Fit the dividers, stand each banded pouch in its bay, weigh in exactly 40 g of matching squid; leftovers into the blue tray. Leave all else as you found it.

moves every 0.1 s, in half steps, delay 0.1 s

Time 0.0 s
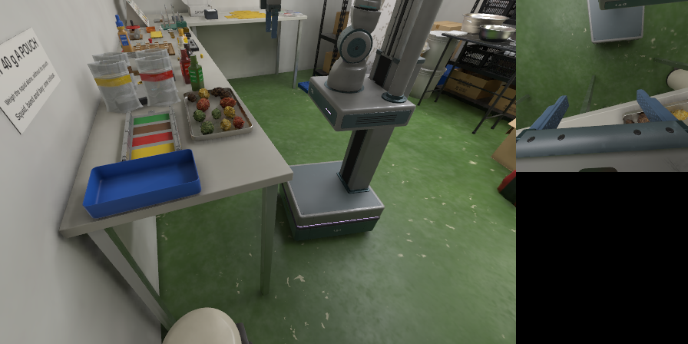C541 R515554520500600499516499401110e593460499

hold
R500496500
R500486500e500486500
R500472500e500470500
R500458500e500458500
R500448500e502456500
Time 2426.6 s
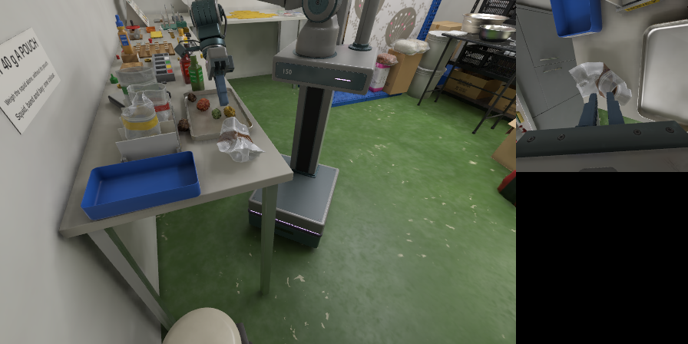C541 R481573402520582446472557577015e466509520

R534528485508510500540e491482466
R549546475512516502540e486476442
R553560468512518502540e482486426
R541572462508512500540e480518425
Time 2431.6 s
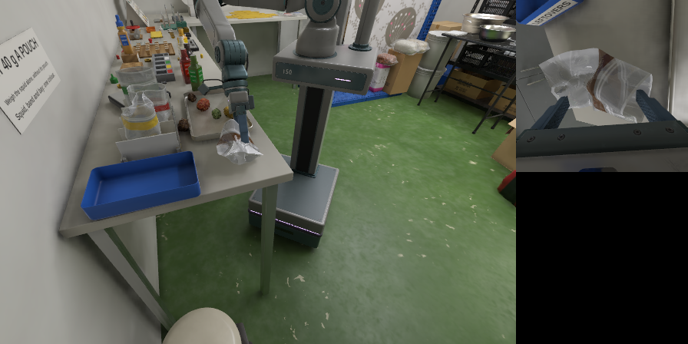C541 R493596390513587452481549585108e461514496

hold
hold
hold
hold
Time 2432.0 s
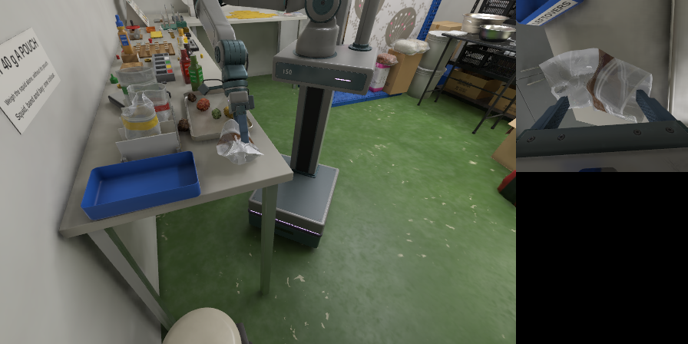C541 R493596390513587452481549585108e461514496

hold
hold
hold
hold
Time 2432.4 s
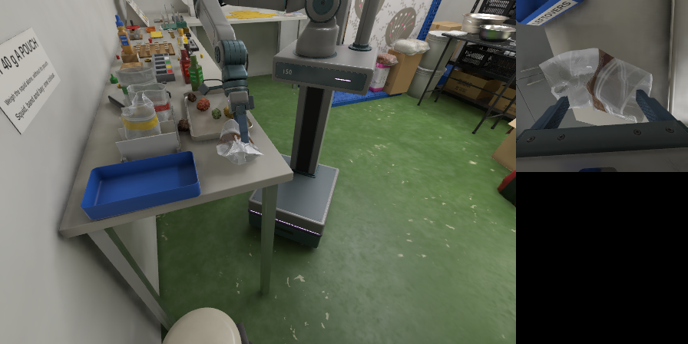C541 R493596390513587452481549585108e461514496

hold
R499508498504500501500
R499512496509500505500
R502516494515500506500
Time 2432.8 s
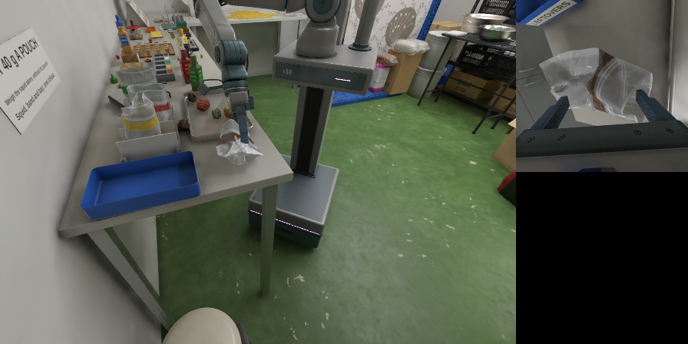C541 R493596389513588454480548586108e460514496

R502518494521500508500
R501520496522500509500
R503520497522500509500
R503518497519500506500
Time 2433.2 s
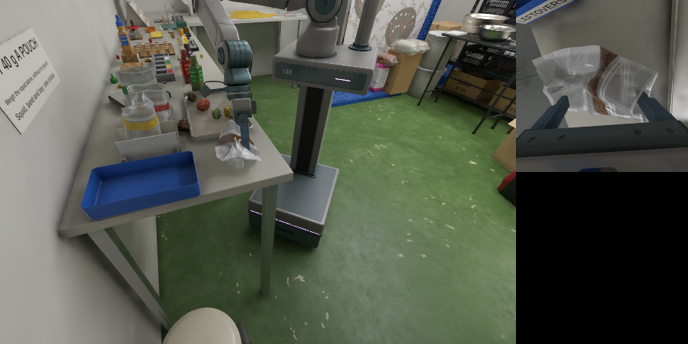C541 R493598388507594468478533592108e461509485

R501516496517500505500e504500459
R501512498
hold
hold
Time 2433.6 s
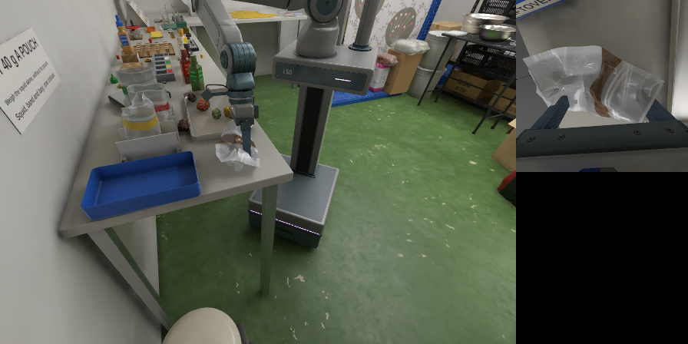C541 R493600388503597478476522595108e462507476

R501506498498500499500
R501506498
hold
hold
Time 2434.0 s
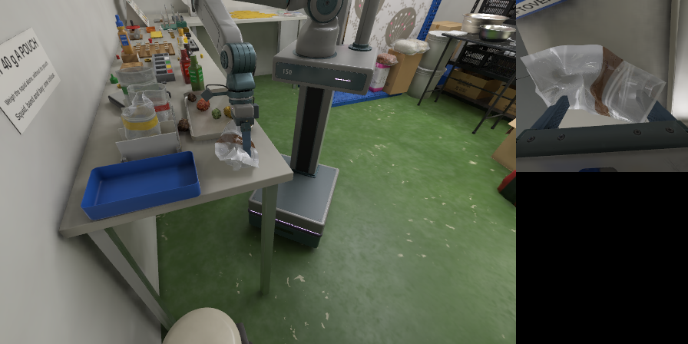C541 R493600388503598478476522595108e462507476

hold
hold
hold
hold
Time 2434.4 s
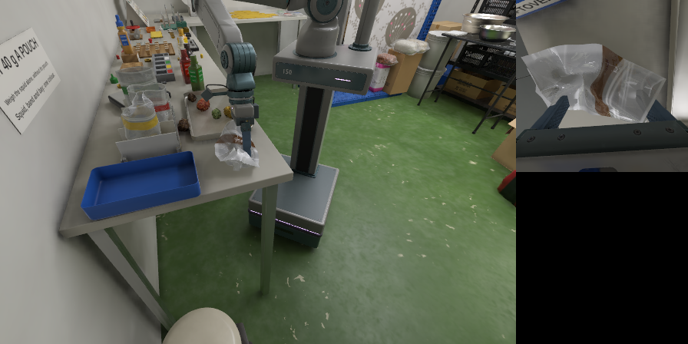C541 R493600388503598478476522595108e462507476

hold
hold
hold
hold
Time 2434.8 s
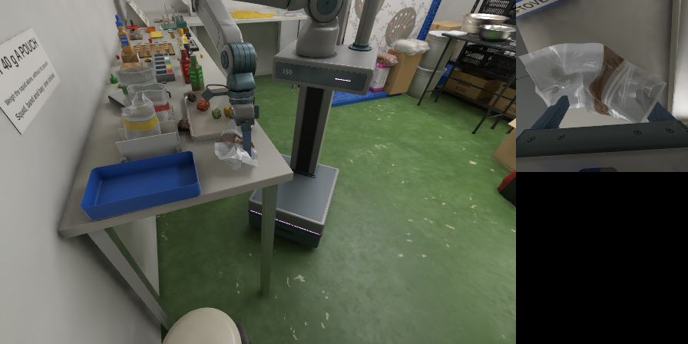C541 R494600388503598478476522595108e462507475

hold
R499506502
hold
hold
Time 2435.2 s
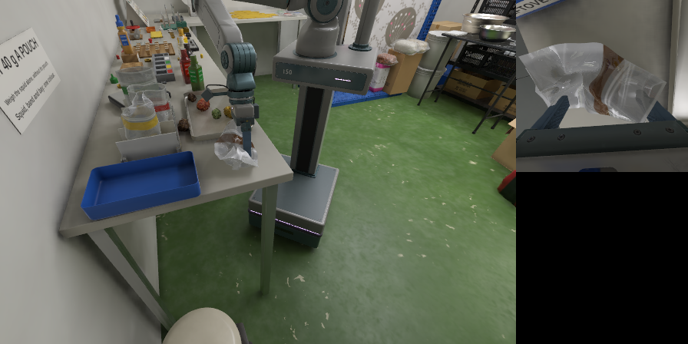C541 R494600388503598478476522595108e462507476

hold
hold
hold
hold
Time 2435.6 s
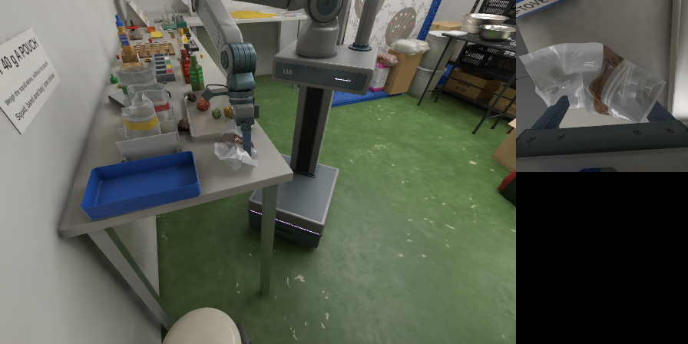C541 R494600388503598478476522595108e462507476

hold
hold
hold
hold
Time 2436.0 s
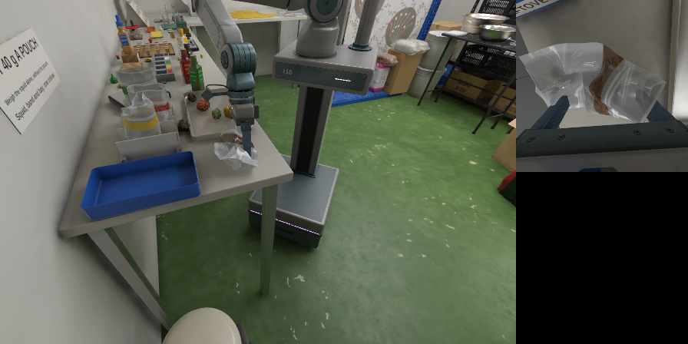C541 R494600388503597478476522595108e462507476

hold
hold
hold
hold
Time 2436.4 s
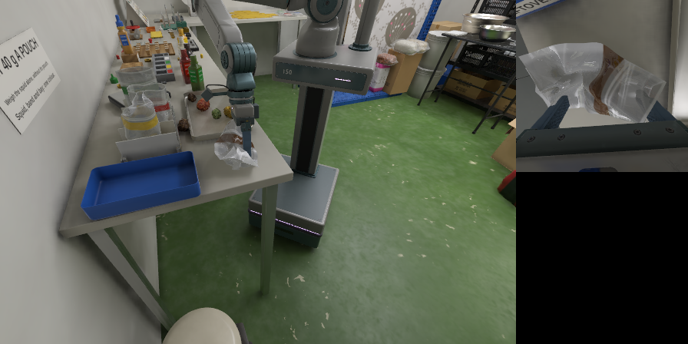C541 R494600388503597478476522595108e462507476

hold
hold
hold
hold
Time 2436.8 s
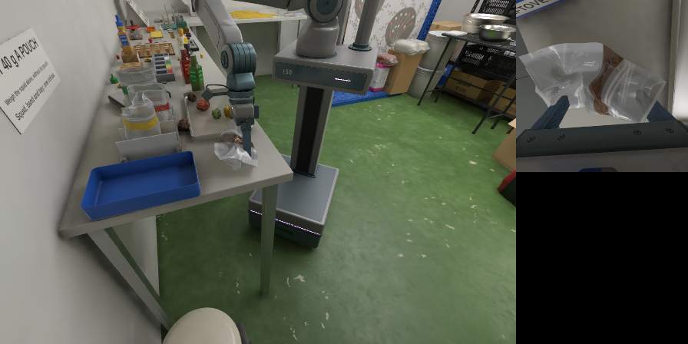C541 R494600388503597478476522595108e462507476

hold
hold
hold
hold
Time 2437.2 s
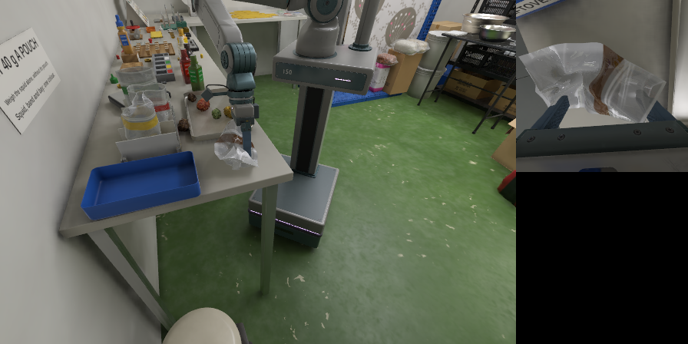C541 R494600388503597478476522595108e462507476

hold
hold
hold
hold
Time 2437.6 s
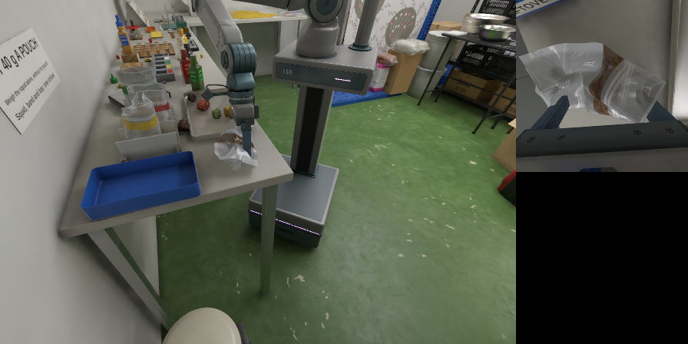C541 R494600388503598478476522595108e462507476

hold
hold
hold
hold
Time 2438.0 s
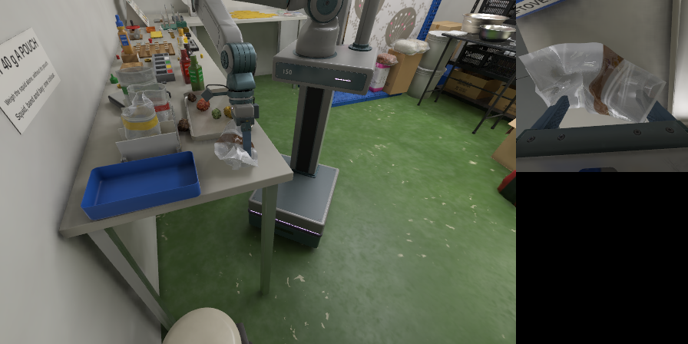C541 R494600388503598478476522595108e462507476

hold
hold
hold
hold
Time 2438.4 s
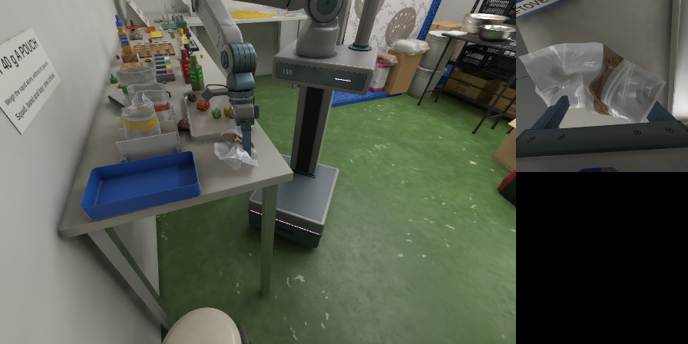C541 R494600388503597478476522595108e462507476

hold
hold
hold
R500510500504500501500
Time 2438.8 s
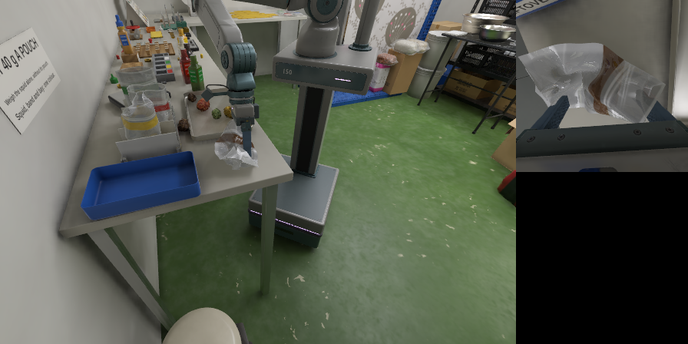C541 R494600388503598478476522595108e462507476

R501512498509502505500
R503514497511502505500
R501514498511500505500
R501514498512500503500
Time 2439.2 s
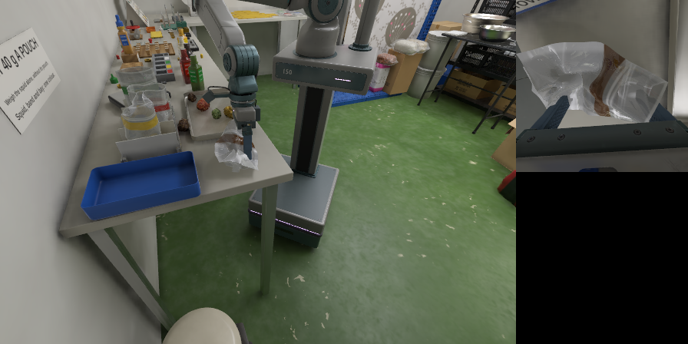C541 R494601388500599485477514596108e463506471

R501514498512500503500
hold
hold
hold
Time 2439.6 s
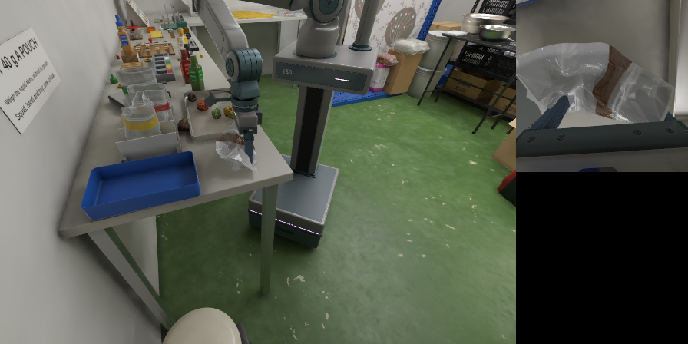C541 R494602387498600493477507597108e464505465

hold
hold
hold
hold
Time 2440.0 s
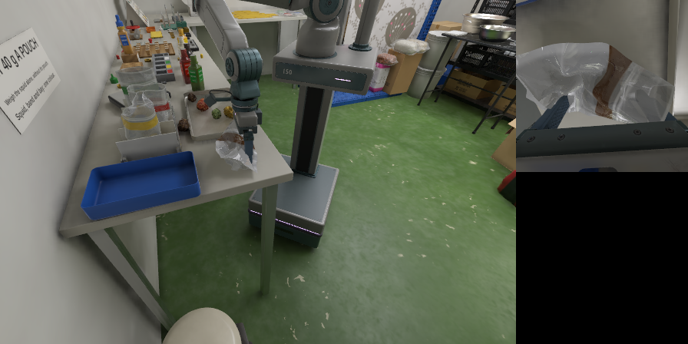C541 R494602388498600493477507597109e464505465

hold
hold
hold
hold
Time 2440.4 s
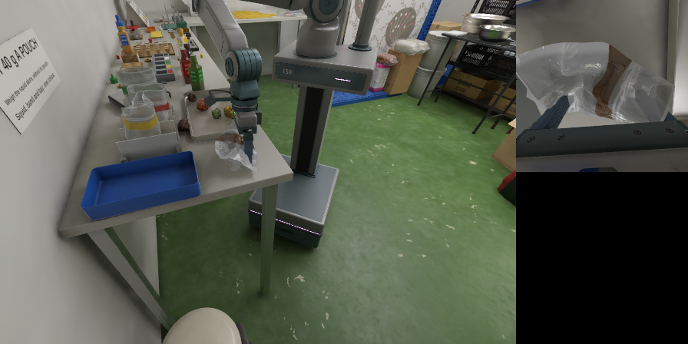C541 R494602388497600493476506597109e464505465

hold
hold
hold
hold
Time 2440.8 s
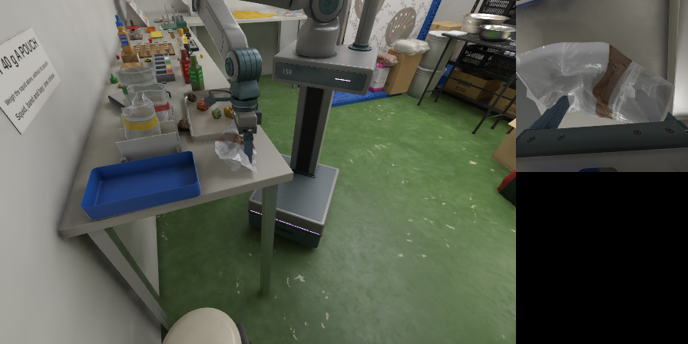C541 R494602388497600493476507597109e464505465

hold
hold
hold
hold
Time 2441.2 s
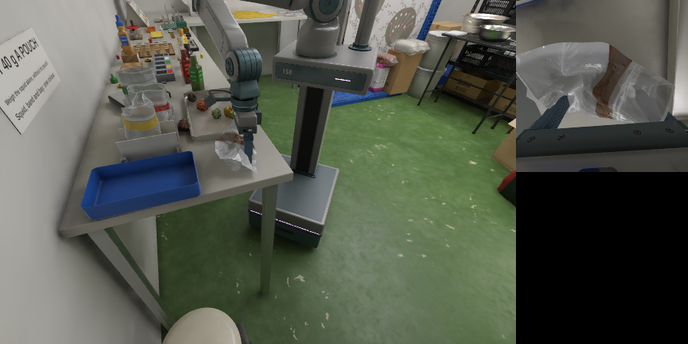C541 R494602388497600493476507597109e464505465

hold
hold
hold
hold
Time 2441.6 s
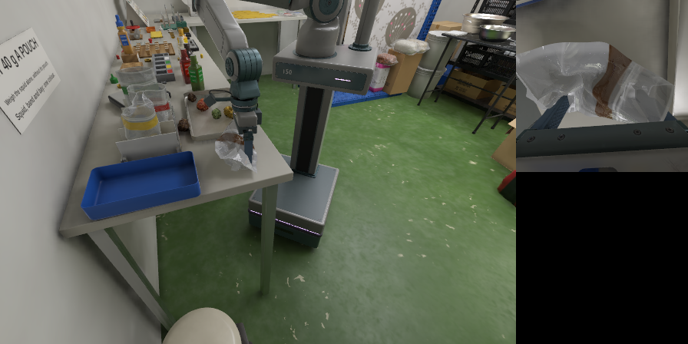C541 R494602388497600493476507597109e464505465

hold
hold
hold
hold
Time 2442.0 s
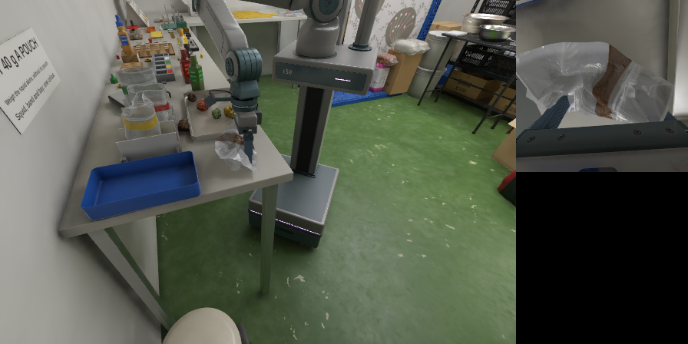C541 R494602388497600493476507597109e464505465

hold
hold
hold
hold
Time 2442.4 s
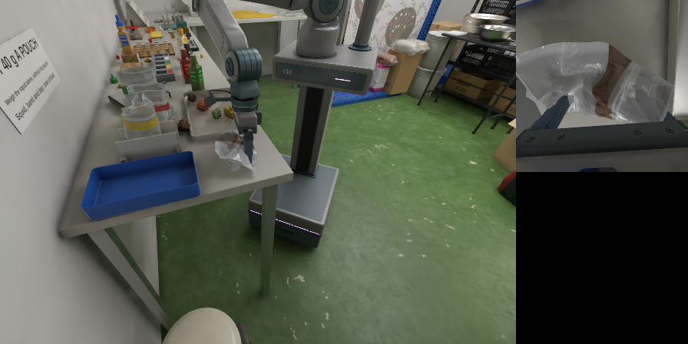C541 R494602388497600493476507597109e464505465

hold
hold
hold
hold
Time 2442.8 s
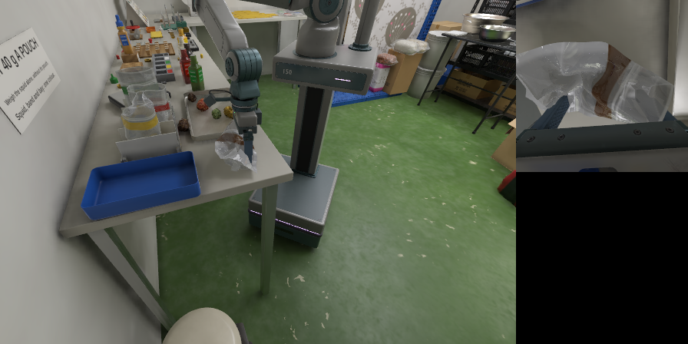C541 R494602388497600493476507597109e464505465

hold
hold
hold
hold
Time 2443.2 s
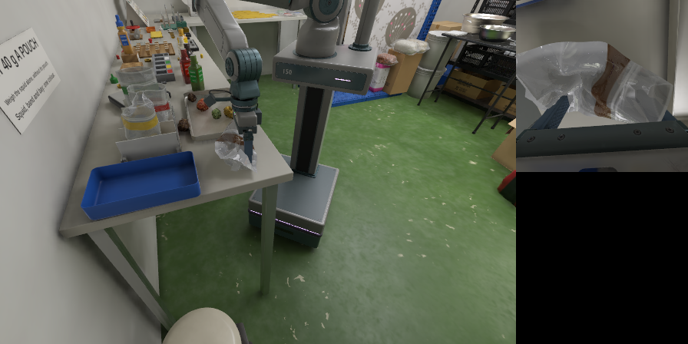C541 R494602388497600493476507597109e464505465

hold
hold
hold
hold
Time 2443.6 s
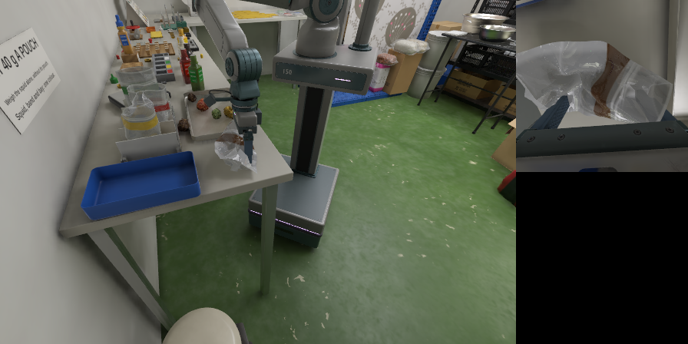C541 R494602388497600493476507597109e464505465

hold
hold
hold
hold
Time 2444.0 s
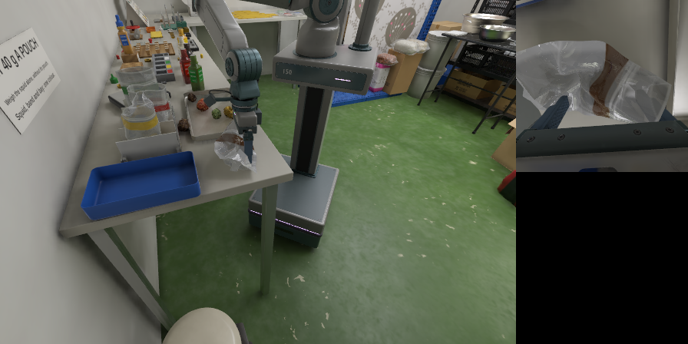C541 R494602388497600493476507597109e464505465

hold
hold
hold
hold
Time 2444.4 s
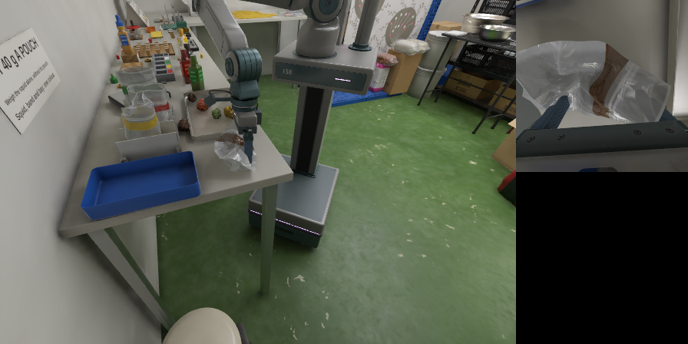C541 R494602388497600493476507597109e464505465

R499500502483500493500
R496492505470500489500
R496490507464500487500
R496492505470500489500
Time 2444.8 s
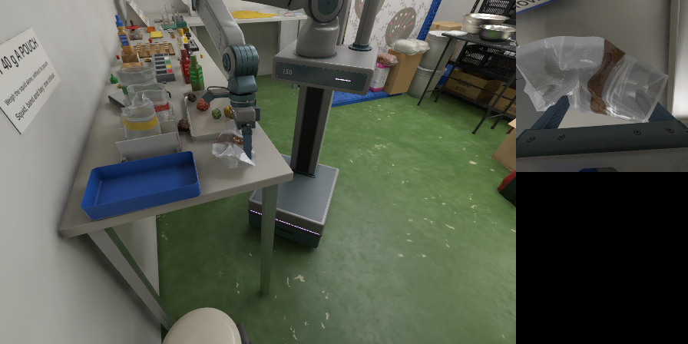C541 R493601388502598481477519595108e463506471

R496494505474500490500e488528574
R496496505474500490500
R498496508472500490500
R498496508474500490500
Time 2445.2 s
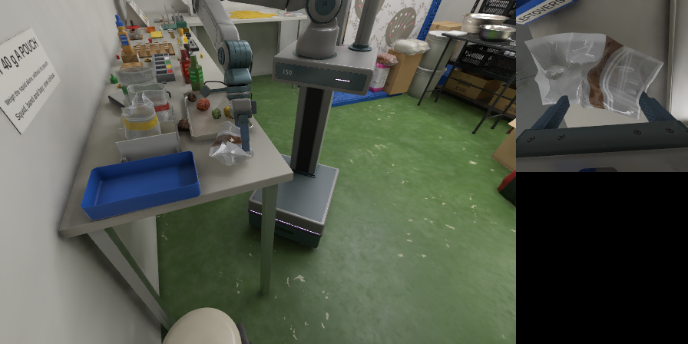C541 R493598389508593465478536591108e461509484

R498498506474500490500
R496498505476500491500
R497502503481498492500
hold
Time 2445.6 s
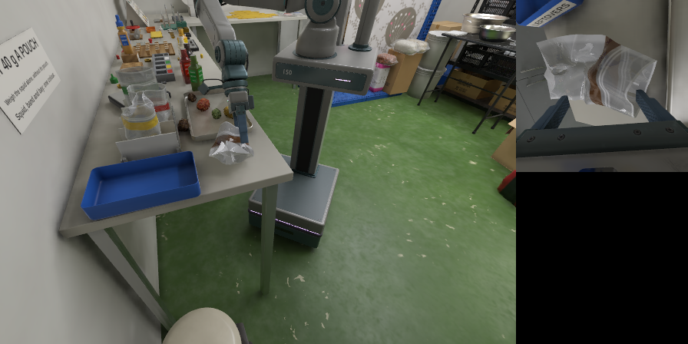C541 R493596390513587452481549585108e461513496

hold
hold
hold
hold
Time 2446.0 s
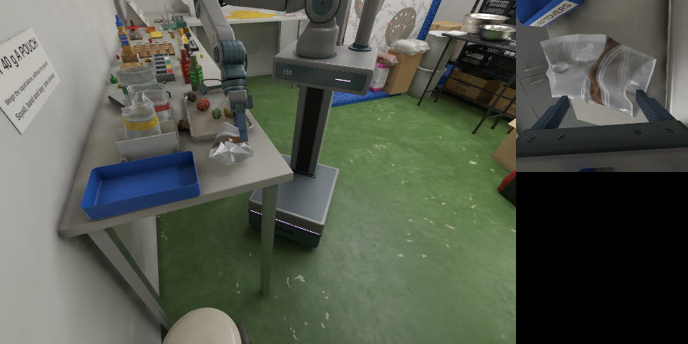C541 R493595390514585450481552583107e461514499

hold
hold
hold
hold
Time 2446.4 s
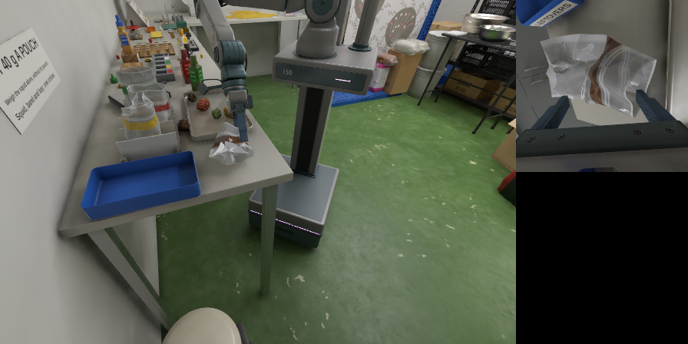C541 R493595390514585450481552583107e461514499

hold
hold
hold
R494482515e504496528
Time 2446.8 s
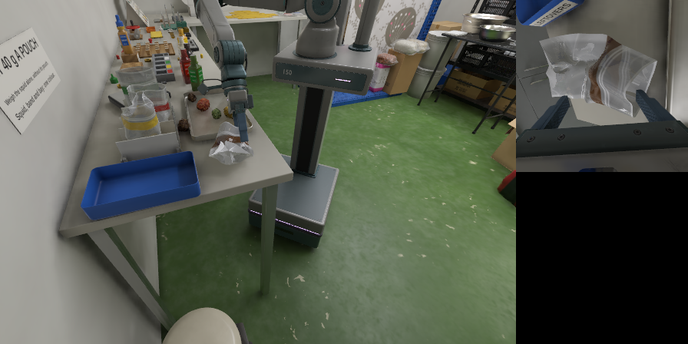C541 R493595390514585450481552583108e461514499

R491456529e509474548
R489444536494492507500e512462552
R494452536492482512500
R494468527490476518500
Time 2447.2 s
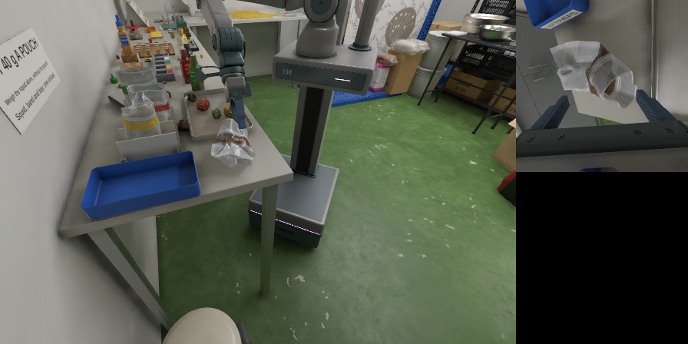C541 R491588396514585449477553581109e462510505

R496482522489472522460
R499488518489470524460
R499488518491468522460e510488530
R496488520491468522482
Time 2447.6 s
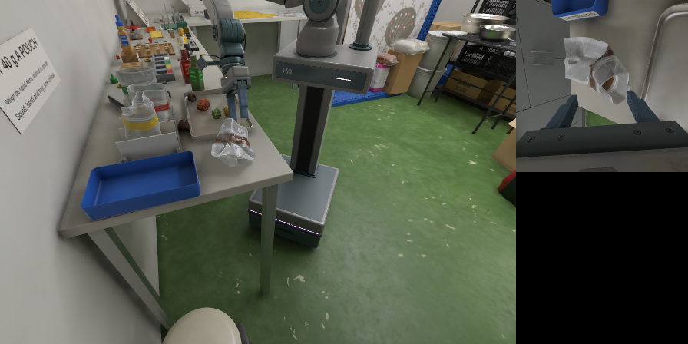C541 R490584400512583445457554572078e464504512

R497490518491470524500
R497492518489470524500
R499494518489470522500
R497496518489470522500
